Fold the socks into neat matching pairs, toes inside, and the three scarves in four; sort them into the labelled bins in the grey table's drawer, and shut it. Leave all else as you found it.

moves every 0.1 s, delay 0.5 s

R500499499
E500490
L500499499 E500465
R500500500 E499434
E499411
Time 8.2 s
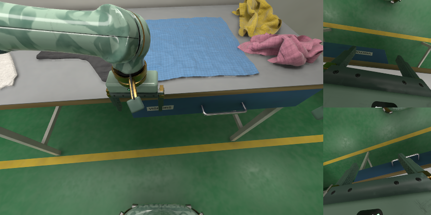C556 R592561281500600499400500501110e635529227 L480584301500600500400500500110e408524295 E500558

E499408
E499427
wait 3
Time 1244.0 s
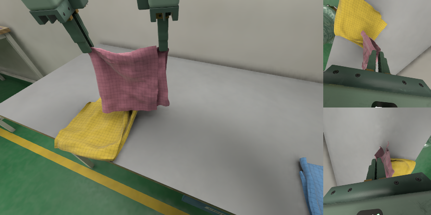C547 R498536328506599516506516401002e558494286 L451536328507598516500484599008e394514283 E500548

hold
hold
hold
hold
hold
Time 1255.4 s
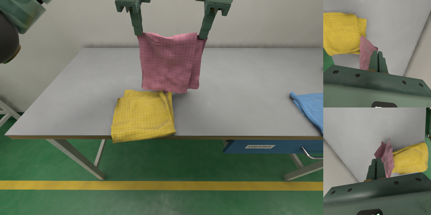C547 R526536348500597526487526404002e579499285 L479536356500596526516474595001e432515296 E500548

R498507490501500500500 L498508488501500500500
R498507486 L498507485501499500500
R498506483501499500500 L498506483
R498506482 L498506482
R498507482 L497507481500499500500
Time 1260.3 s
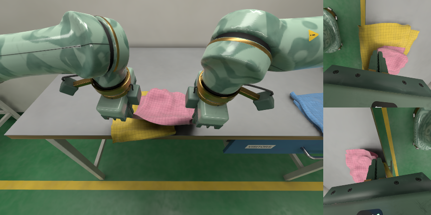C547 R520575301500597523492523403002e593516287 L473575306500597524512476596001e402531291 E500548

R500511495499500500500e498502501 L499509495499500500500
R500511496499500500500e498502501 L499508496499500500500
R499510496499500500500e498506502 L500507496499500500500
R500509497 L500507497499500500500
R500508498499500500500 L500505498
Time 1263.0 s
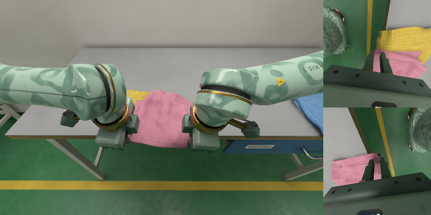C547 R520588294500598519493519402024e592523289 L472586295500598519512481598023e400537290 E500548

R500500496 L500499496
R500499495 L500499495
R500499495 L501499495
R500499495 L500500495
R500499495 L500499495
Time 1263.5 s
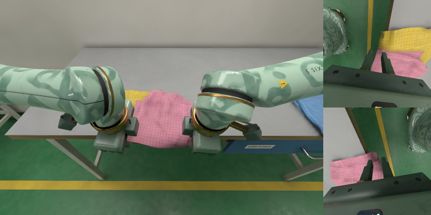C547 R520588293500598519493519402024e591523289 L472586294500598519512481598023e400536290 E500548

R500495496 L500495496
R500490497 L500490497
R500484497 L500484497e501490500
R500481497 L500480497
R500478497 L500478497
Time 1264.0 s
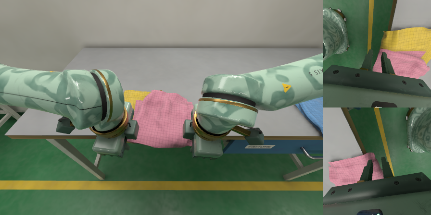C547 R520588291500598519492519402024e591523290 L472586291500598519512481598023e400535290 E500548

R500477497 L500477497
R500485498 L500486498
L500495499
hold
hold
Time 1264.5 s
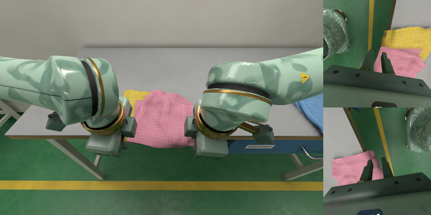C547 R520581289500598519492519402024e592518288 L472578290500598519512481597023e401528290 E500548

R505497503 L494498503
R511494509499499500500 L488497507499499500500
R515492512 L484495510499498500500
R517491514499498500500 L482494512499498500500
R518490515498498499500 L479493513498497500500
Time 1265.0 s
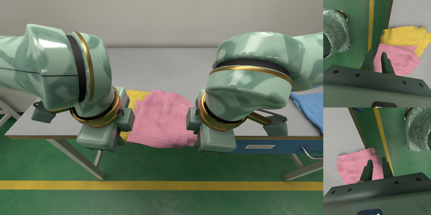C547 R520576288500598519492519402024e592516287 L472573289500598519512481598023e401525289 E500548

R520490516498498499500 L477493513497497500500
R521489517498498500500 L477493514498497500500
R521488518499498500497e514494486 L477493514498497500497
R521489518499498500500 L476493515498497500500
R520489517498499499500 L477493514498498500500
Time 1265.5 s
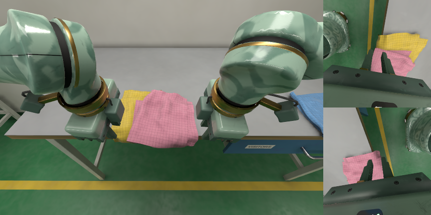C547 R527572295500599516495516401024e601515282 L464571294500599517509483598023e391526284 E500548

R519490516498499499500 L479493513498498500500
R518490515499498500500 L481494511498497500500
R515492512499498500500 L483495510e494504494
R512493509 L487495508499499500500
R507496505 L492497504
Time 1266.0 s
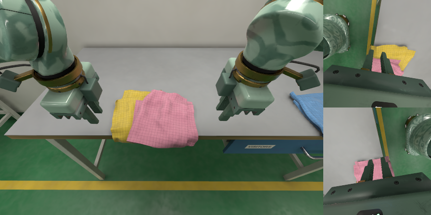C547 R538566304499599512498512401021e608514275 L451567302500599512503488599020e382527277 E500548

hold
hold
hold
L500500500
hold
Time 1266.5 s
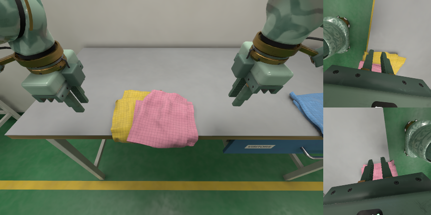C547 R547562311500600509501509400021e611513272 L442565308500600509500491600020e379528273 E500548

R499499500
hold
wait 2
R501499502500496500500
R502499505501493500503
R503499506501491501500
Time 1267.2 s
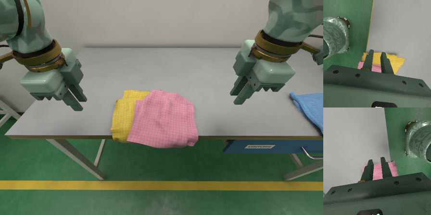C547 R547562312500600509501509400021e611513272 L442565308500600509500491600020e379528273 E500548

R503498506501490501500
R504498507501489501500
R504498509502488501503
R504498510502487502500
R505498510502487502500
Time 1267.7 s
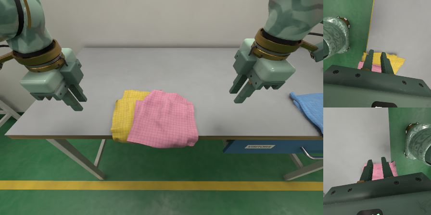C547 R547562314498600510510510401024e611513272 L442565308500600509500491600020e379528273 E500548

R505498510502486501500
R505497510502485501506
R505497511502484501500
R505498511503484502500
R505498511503484502500
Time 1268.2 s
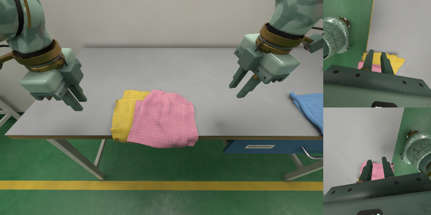C547 R550561319493599511532512406027e613514271 L442565308500600509500491600020e379528273 E500548

R505497511502484502505
R505497512502484501500
R506498512502484501500
R506498511502484502500e499498501
R505497511503483502506
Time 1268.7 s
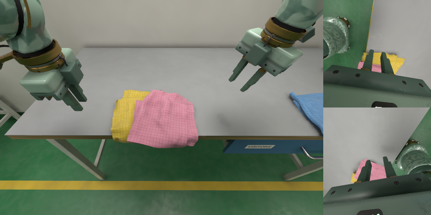C547 R552560325487599511559517421033e613515270 L442565308500600509500491600020e379528273 E500548

R505496511503483501500 L500499499
R505497511502484501500
R505498511502485502500
R505498510502485502505
R505498509502486501500
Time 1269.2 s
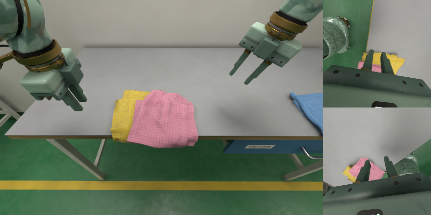C547 R555559332481598509580521444044e612515271 L442565308500600509500491600020e379528273 E500548

R505497509503486501500
R505497509503487501500
R504498508502488501504
R503499507501488501500
R504498507501489501500
